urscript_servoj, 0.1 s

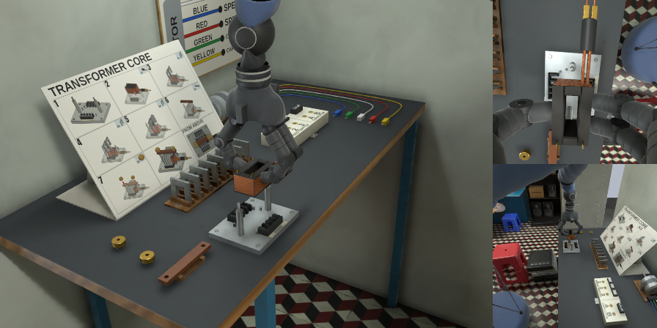R joints -16 117 7 132 -64 12 17, 500 -502 937, 0 0 -100, -55 83 0, 39, tips 0 -35 159, 15 26 160, -15 27 159. Torso joints 620. Camera 833 261 1390, -34 -82 -46, -92 40 -5
servoj([-0.2797, 2.0474, 0.1231, 2.3038, -1.1230, 0.2115, 0.2951])
rq_move(190)
set_thumb([0.000, -0.035, 0.159])
set_index([0.015, 0.026, 0.160])
set_middle([-0.015, 0.027, 0.159])
set_torso([0.620])

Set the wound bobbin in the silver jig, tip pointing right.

servoj([-0.2974, 2.0486, 0.1266, 2.2949, -1.1178, 0.2139, 0.2989])
rq_move(214)
set_thumb([0.000, -0.028, 0.157])
set_index([0.015, 0.020, 0.157])
set_middle([-0.015, 0.021, 0.157])
